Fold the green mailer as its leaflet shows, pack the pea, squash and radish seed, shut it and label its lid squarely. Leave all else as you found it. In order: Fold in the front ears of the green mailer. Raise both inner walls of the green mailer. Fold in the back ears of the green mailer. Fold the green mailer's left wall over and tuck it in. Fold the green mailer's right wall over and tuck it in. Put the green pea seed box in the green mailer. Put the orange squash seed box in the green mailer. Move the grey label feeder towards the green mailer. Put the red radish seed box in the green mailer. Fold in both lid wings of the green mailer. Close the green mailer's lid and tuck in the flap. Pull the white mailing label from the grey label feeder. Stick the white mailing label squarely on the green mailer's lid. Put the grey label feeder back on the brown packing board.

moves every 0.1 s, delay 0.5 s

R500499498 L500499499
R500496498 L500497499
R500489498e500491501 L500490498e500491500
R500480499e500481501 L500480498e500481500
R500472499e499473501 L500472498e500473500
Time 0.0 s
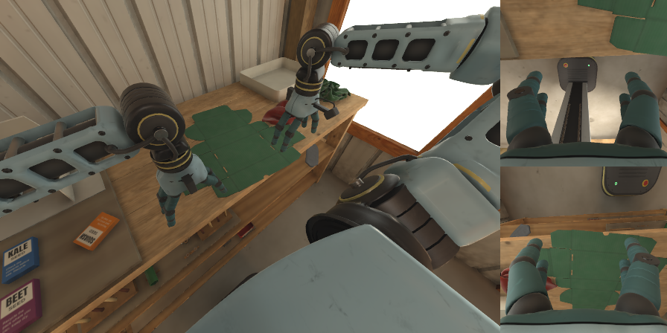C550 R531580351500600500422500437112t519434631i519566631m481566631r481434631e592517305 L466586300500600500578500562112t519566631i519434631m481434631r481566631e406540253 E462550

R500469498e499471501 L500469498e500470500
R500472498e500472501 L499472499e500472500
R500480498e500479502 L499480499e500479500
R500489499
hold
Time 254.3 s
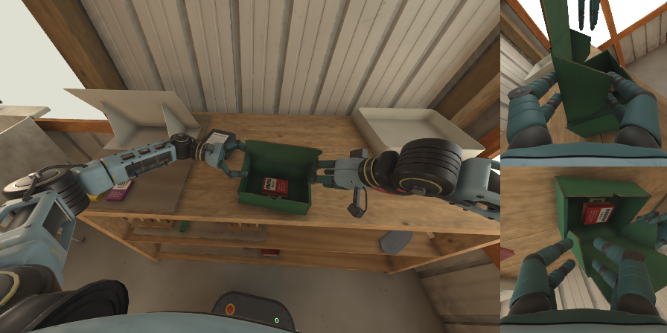C548 R550587323469578554406466496033t518475631i519524631m481524631r481476631e625547240 L494601348597517484478550416062t519538631i519460631m481460631r481540631e398572296 E510548

R471464530504451468500
R454478536500453467500
R442491539496459468500
R435500538492466470500
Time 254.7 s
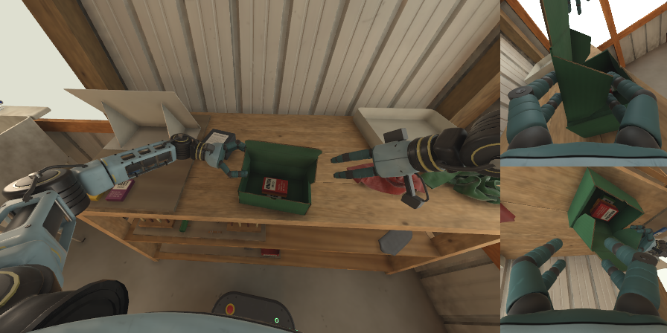C547 R560571323466579552411491456059t518463631i519537631m481537631r481463631e625544237 L494601348597517484478550416062t519538631i519460631m481460631r481540631e397572296 E510548

R432509533489476473500
R431516528486484477500
R433520524486491481500
R439521520486496484500
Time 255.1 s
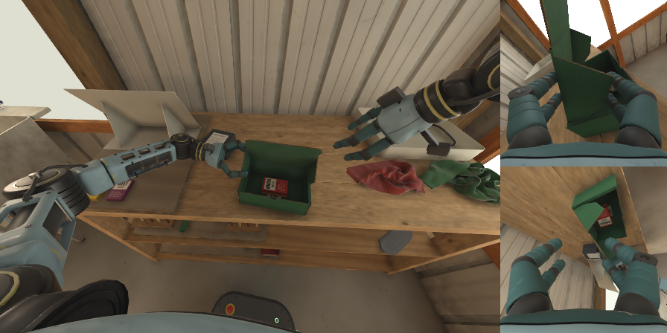C547 R551560333472589536451519415059t518463631i519538631m481537631r481462631e615532259 L494601348597518484478550416062t519538631i519460631m481460631r481540631e397572296 E510548

R453517515490498488500
R469512509494500492500
R484507504497500496500
hold
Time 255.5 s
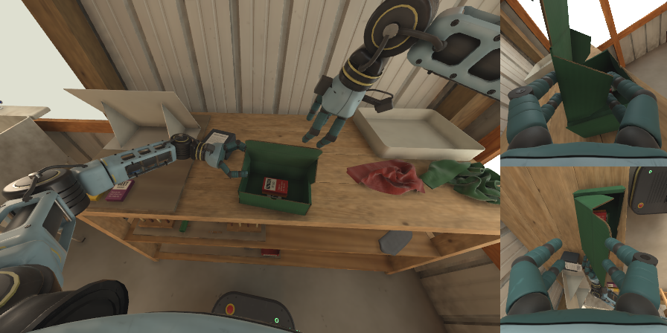C548 R531563343491598518477516404059t518463631i519538631m481537631r481462631e591525281 L494601348597517484478550416062t519538631i519460631m481460631r481540631e398572296 E510548

hold
hold
Ri500501500m500501500
hold
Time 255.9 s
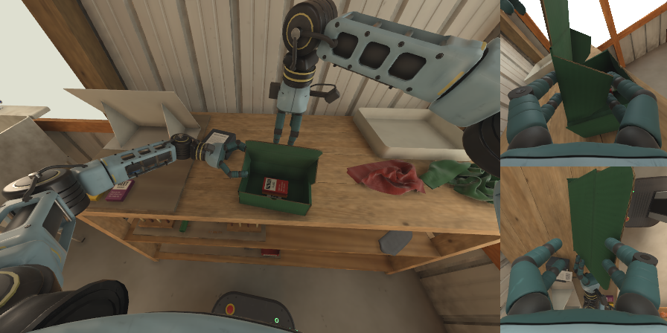C548 R520568346501600509480509402059t518463631i519538631m481537631r481462631e573525289 L495601348597517484478550416062t519538631i519460631m481460631r481540631e398572296 E510548

hold
hold
R501500499
R501500500i500502500
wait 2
R501500499
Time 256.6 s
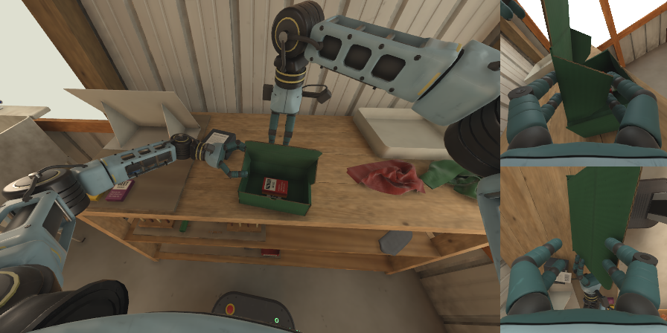C548 R518568347502600508480508402059t518463631i519538631m481538631r481462631e572525289 L494601348597518484477550416062t519538631i519460631m481460631r481540631e398572296 E510548

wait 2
R496504496
R491509493
R489513488
R491516484i500501500
R494520481501500500500
R496526481502500499500m500502500 L501499499500500500500
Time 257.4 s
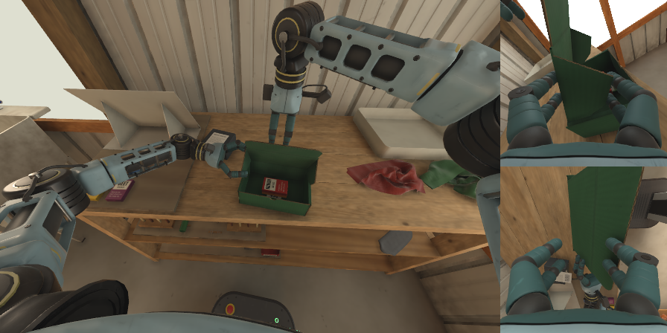C548 R518568347502600508480509402060t518463631i519538631m481538631r481462631e572525289 L494601348597518484477550416062t519538631i519460631m481460631r481540631e398572296 E510548

R498532486503500499500
R500536492503500499500i500503500m500503500e508508501
R501536499503500499500m500504500
R503533505501500500500t500501500i500499500m500499500r500501500
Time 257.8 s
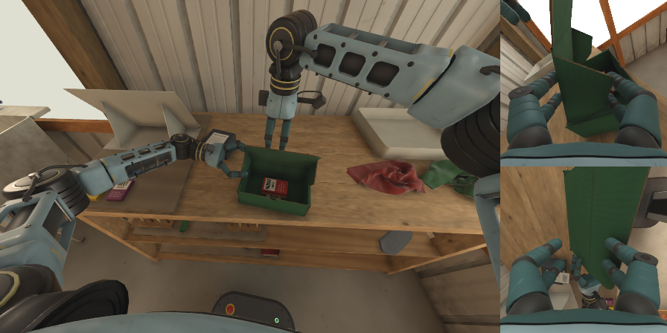C548 R515572343502600509480509402058t518463631i519537631m481536631r481462631e573526289 L494601348597518484477551417061t518539631i519461631m481460631r481540631e398572296 E510548

R504530508490500502500t500504500i500493500m500493500r500507500
R504527510480500505500t500508499i500487499m500487499r500512499
R504521509t500511498i500483497m500483497r500517497
R503515506493500502500t500506499i500490499m500490499r500508498
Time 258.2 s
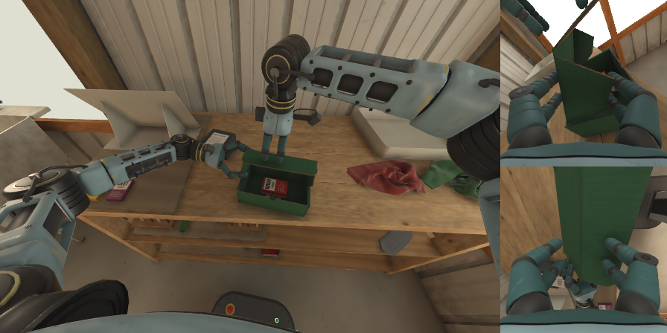C548 R514581340502599511480511403059t518463631i519538631m481537631r481462631e575528289 L494601348597517485478551417061t518539631i519461631m481460631r481540631e398572296 E510548

R502509503504500499500t500499501i500501501m500502501r500497501 Lt500495500i500511499m500511499r500489499
R502507501510500498500t500498501i500501501m500501501r500498501 Li500510499r500490499
R502506502512500497500t500502500i500495500m500495500r500505500 Lm500510499
R502505503513500497500t500506500i500490499m500490499r500509499 L501499499m500511499
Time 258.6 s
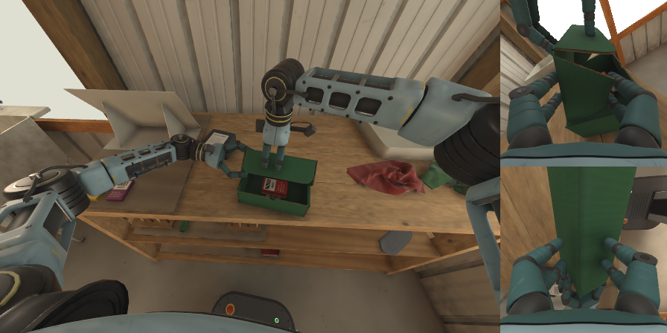C548 R515590343500600497480497402043t518470630i519530630m481529630r481473630e572535292 L494601348597517485478551417061t518538631i519461631m481460631r481540631e398572296 E510548

R502504503514500497500
R502503502514500497500t500503500
R502503502513500497500
R502503502512500498500t500501499i500495499m500495499r500505499 Lt500496500i500510499m500510499r500492499
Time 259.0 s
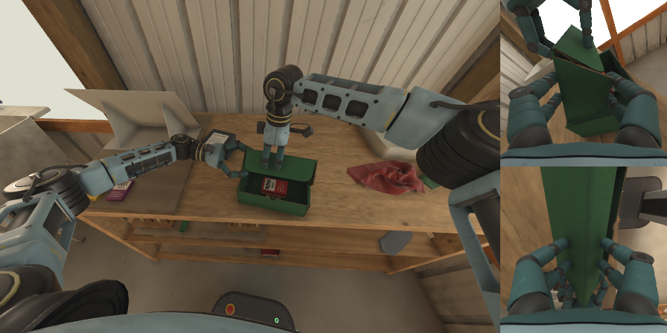C548 R515592344500600501480501402044t518471631i519531631m481530631r481472630e573535292 L494601348597517485478550417061t518538631i519460631m481460631r481539631e398572296 E510548

R502502502509500499500t500502499i500494499m500495499r500506499 Li500509499
R502502502506500499500t500502499i500494498m500494498r500507498
Rt500502499i500493498m500493498r500507498
Rt500507499i500488497m500488497r500512497
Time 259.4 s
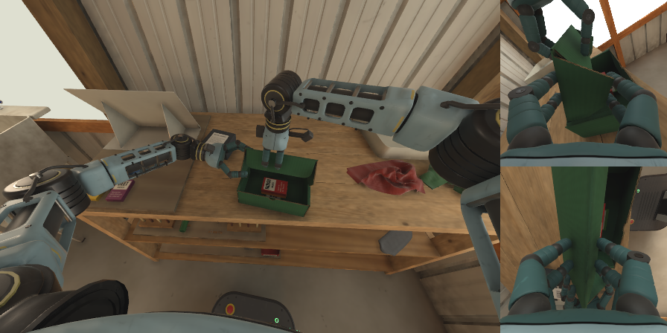C548 R515593345504599516480517403031t518476630i519524630m481523630r481478630e575533291 L494601348597517484478550416061t518538631i519460631m481460631r481539631e398572296 E510548

Rt500508499i500488497m500488497r500512497 Lt500497501m500509500
Ri500489497r500512497 Lr500493500
R501500498t500494503i500507503m500508503r500493503 Lt500496500r500492500
Rt500491503i500511504m500512504r500491503 Lt500494500i500511500m500512499r500489500
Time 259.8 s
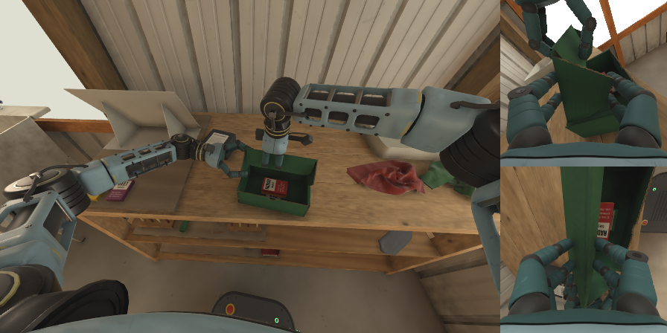C548 R516593346505597523480524405027t518478629i519521629m481520629r481481629e576532290 L494601348597517484478550416061t518538631i519460631m481460631r481539631e398572296 E510548

Rt500491503i500511504m500512504r500490503 Lt500493499i500512499m500513498r500488499
Rt500498500i500507501m500508501 Lt500494499
Ri500503500m500504500r500499500 Lt500497500i500508500m500508500r500493500
Rt500502499i500499500m500501500r500502499 L500500499t500500501i500501500m500501500r500499500
